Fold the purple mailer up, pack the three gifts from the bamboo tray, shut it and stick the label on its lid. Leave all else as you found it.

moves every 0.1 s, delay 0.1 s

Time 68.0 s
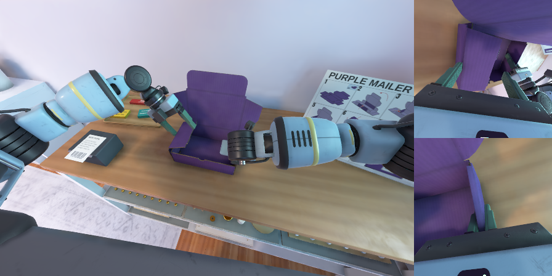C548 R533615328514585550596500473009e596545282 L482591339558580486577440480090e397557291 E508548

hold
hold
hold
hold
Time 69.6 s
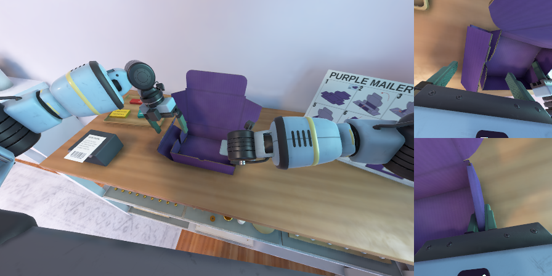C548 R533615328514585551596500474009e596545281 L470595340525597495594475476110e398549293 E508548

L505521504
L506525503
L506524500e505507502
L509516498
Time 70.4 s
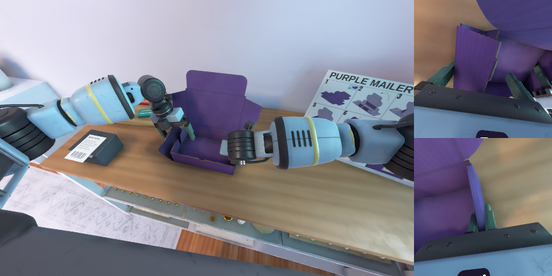C548 R533615328514585550596500474009e596545281 L478603339531595493592469477110e402553294 E508548

L519481496497500490500
L516485497496500487500
L509490499496500484482
L499494501495500480500
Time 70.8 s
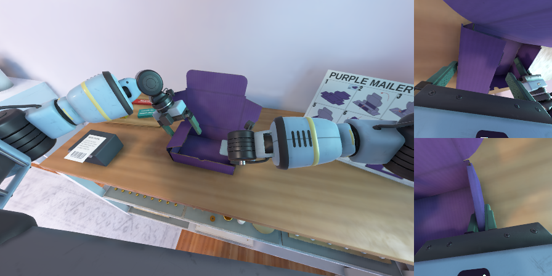C548 R533615328513585551596500474009e596545281 L484596338548587488584451479105e400555293 E508548

L492496503494500478500
L492498503496500485500
hold
hold
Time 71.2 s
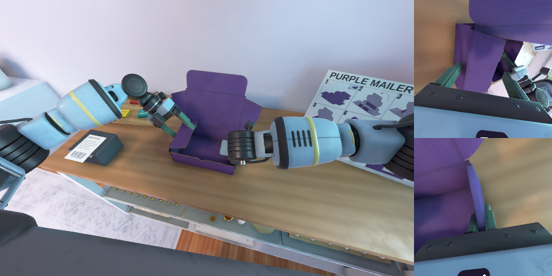C548 R533615328514585550596500474009e596545281 L482595338565574484572433481092e396561289 E508548

hold
hold
L502500501499500496496
L502501501498500494472e498503498
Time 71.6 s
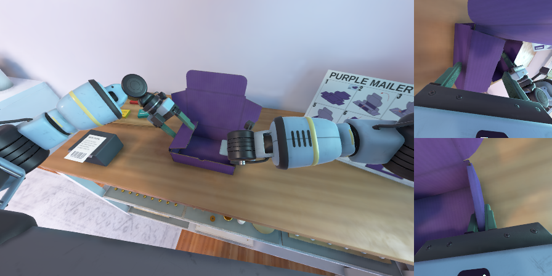C548 R533615328514585550596500474009e596545281 L482594338566573483571432482088e396561289 E508548

L499506502500500502500
L499510501503500512485
L502511500506500521500
L503512500508500526496
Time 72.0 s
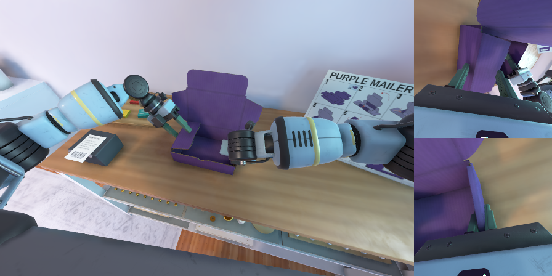C548 R533615328514585550596500473009e597545281 L481597339558580486578440481061e396559290 E508548

L503512501512499527500
L504512502516498525497e516482511
L503512504520497519500e510485507
L502513505523497514500
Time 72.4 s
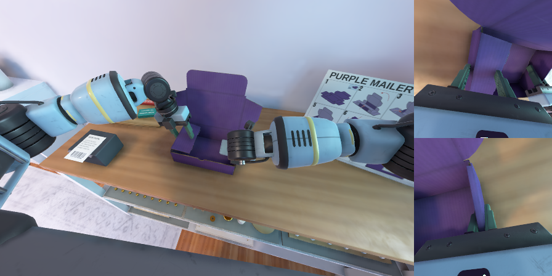C548 R533615328514585550596500473009e596545281 L482601339524597504594478475055e403551295 E508548

L502515506524497509500
L502515506522497506500
L501511504514498503497
hold
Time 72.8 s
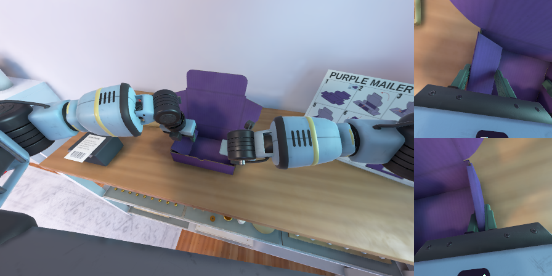C548 R533615328514585550596500473009e596545281 L482606341509592538597501476053e404550296 E508548

hold
hold
L500512504508500497500
L499519506515500495493
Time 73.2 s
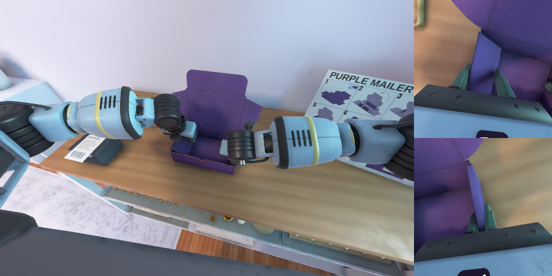C548 R533615328514585550596500473009e596545281 L482607342509591540597501476053e404551296 E508548

L495516504511500496500
L493510503504500498480
L490503504
L491501504500500500490
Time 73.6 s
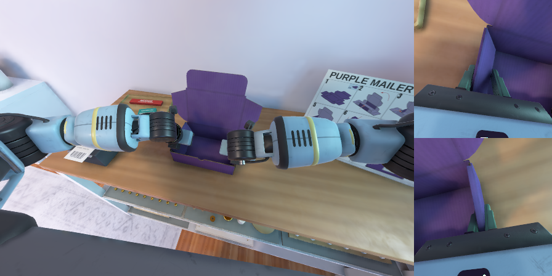C548 R532615328514585550596500473009e596545281 L479612343513585551597500475029e398555292 E508548

L494501503500499500490
L495501503500499500490
L497500502500499500490
L498500502500500501490
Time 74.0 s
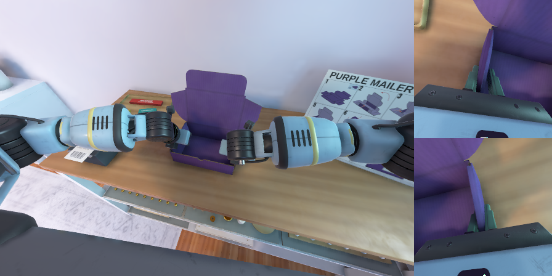C548 R532615328514585550596500473009e596545281 L478612344514585551597499475020e398555292 E508548

L499501501500500501490
L500501501500500500492
L502501501500500500493
L502500500500499500494
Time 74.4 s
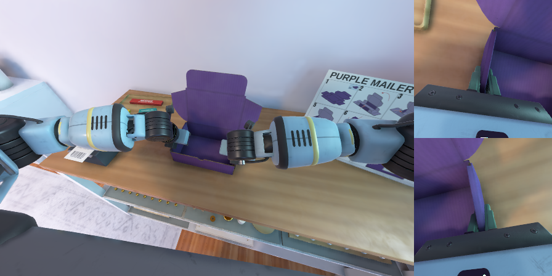C548 R533615328514585550596500473009e596545281 L477612344513585551597500475011e397555291 E508548

L503500500500499500495
L503501500500499500495
L504501500500499500495
hold
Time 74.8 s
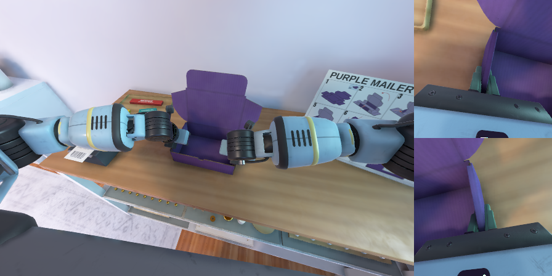C548 R533615328514585550596500473009e596545281 L477612344513585551597500475009e397555291 E508548

L504500500
hold
hold
R500509500501500500507 L504503500500499499507
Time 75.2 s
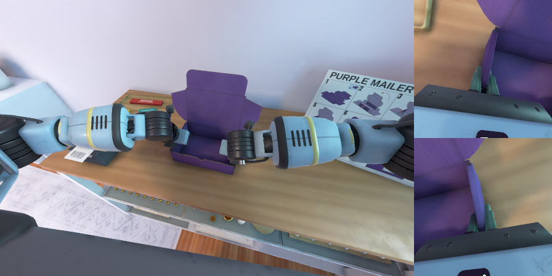C548 R533615328514585550596500473009e596545281 L477612344513585551597501475009e397555291 E508548

R500510500 L503506500e502500501
R500511500 L503509500
R500512500 L503511500
R500513500 L502514500
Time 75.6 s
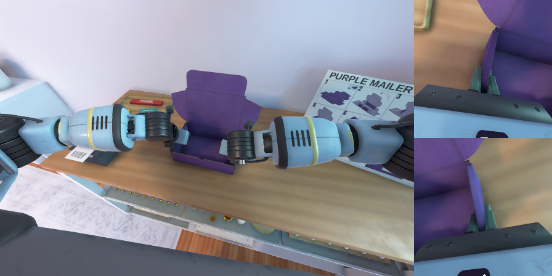C548 R533615328514585550596501473009e596545282 L477612345513584552597500475010e397555292 E508548

R500514500 L502517500
R500515500 L502518500498500500507
R500516500 L501519500
L501518500
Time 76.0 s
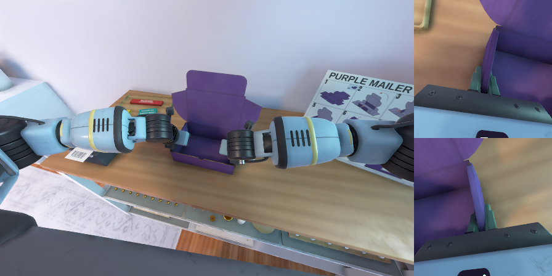C548 R532615329514585550596501473009e596546282 L476614345513584552597500475010e397556292 E508548

R500516500
hold
hold
R500516500501500499510 L502516501500499500510
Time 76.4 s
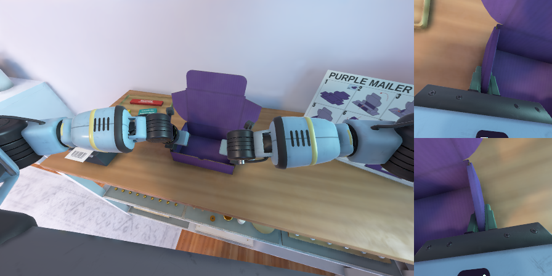C548 R532615329514585550596501473009e596546282 L476614345513585551597500475010e397556292 E508548

R500516500501500499507 L501516501500500500507
L501515501
R501514500
R501512500 L501512502502499500500
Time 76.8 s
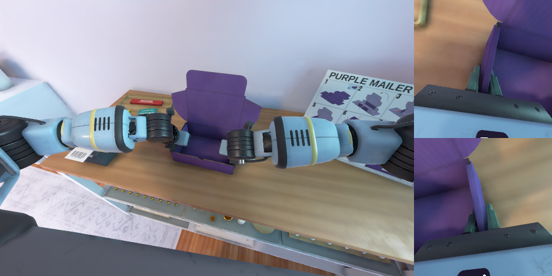C548 R532616328513586549596501473016e596546282 L477615344514586550597499475017e397556292 E508548

R502507500 L500507502
R501501500502500498524 L500501502502499500524
R501498501 L500498502
R501495501 L501495502
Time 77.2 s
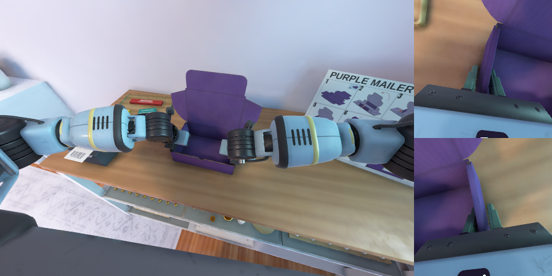C548 R532615327513586549596500473029e596545281 L477614343514586549597499475032e397555291 E508548

R501493500 L500494502
R500493500 L500493501
R499496500
hold
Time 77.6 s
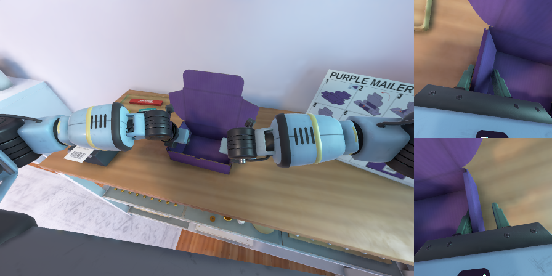C548 R532612328514585551596500473040e596544281 L477611344513585551597499476041e397555291 E508548

L500500500501500500497
L500500500500500500509
hold
hold
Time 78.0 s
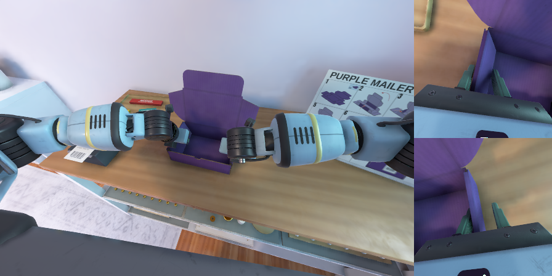C548 R532612328514585551596500473040e596543281 L477611344513585551597499476040e397555291 E508548

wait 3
R500500499
L500501499
hold
hold
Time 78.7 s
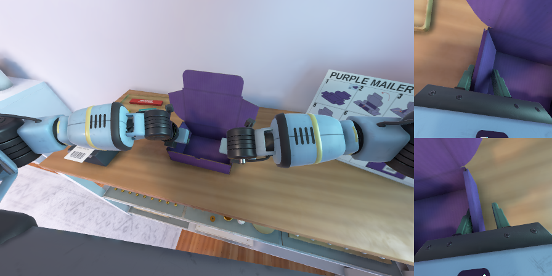C548 R532612327514585551596500473040e596543281 L477611344513585551597499476040e397555291 E508548

L499501500500500500486
L498502502500502500500
L497502504500503500461
L496502504
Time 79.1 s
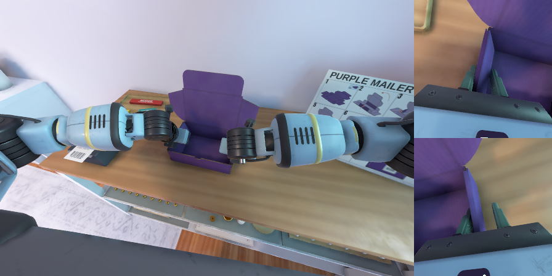C548 R532612327514585551596500473040e596543281 L476611344514585551597499474020e396555291 E508548

L496502502
L496502501
L496502502e497497499
hold
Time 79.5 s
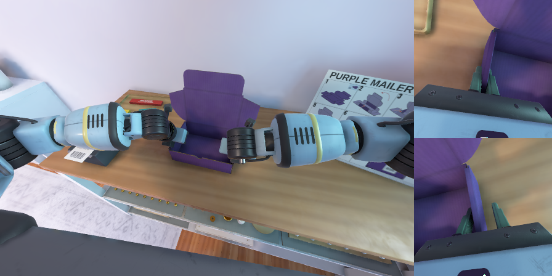C548 R532612327514585551596500473040e596543281 L475611345515585551596499473009e395555290 E508548

L498502501
hold
hold
hold
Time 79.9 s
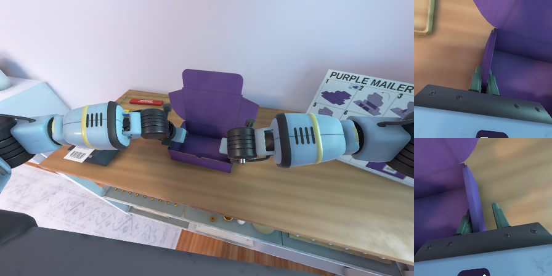C548 R532612327514585551596500473040e596543281 L474611345515585551596499473008e395554290 E508548

L499505500500500500507
L499508500
L500511500
L500514500
